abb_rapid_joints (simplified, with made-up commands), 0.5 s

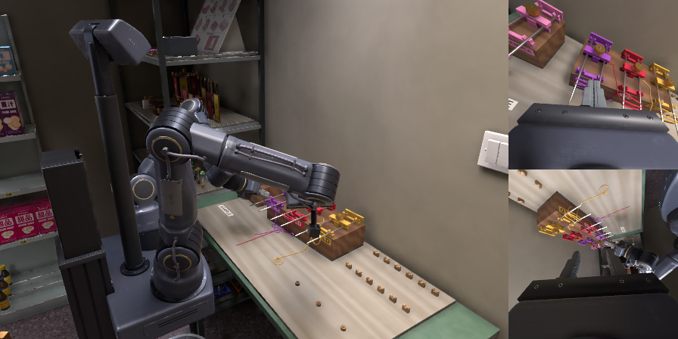R joints 27 -4 -10 101 35 83 -109, 369 -318 1081, 37 70 -62, -89 46 -1, 50. L joints -1 47 55 124 -112 83 -44, 457 12 951, 82 6 -58, 24 -94 26, 0. Torso joints 451. Base. Camera -165 -977 1522, 47 80 -37, 86 -51 -2
T_ROB_R: MoveAbsJ [27.4,-3.6,-10.5,100.9,34.7,83.0,-109.5], v10, fine, tool0;
T_ROB_R: g_MoveTo 49.7;
T_ROB_L: MoveAbsJ [-1.1,46.5,55.2,124.5,-111.9,82.5,-43.8], v10, fine, tool0;
T_ROB_L: g_MoveTo 0.1;
Set_torso [450.8];
Set_base [0.0,0.0,0.0];

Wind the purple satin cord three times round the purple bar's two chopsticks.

T_ROB_R: MoveAbsJ [27.4,-3.5,-10.4,100.9,34.7,82.9,-109.4], v10, fine, tool0;
T_ROB_L: MoveAbsJ [8.8,49.3,49.0,137.4,-126.6,82.3,-33.5], v200, fine, tool0;
T_ROB_L: g_MoveTo 0.0;
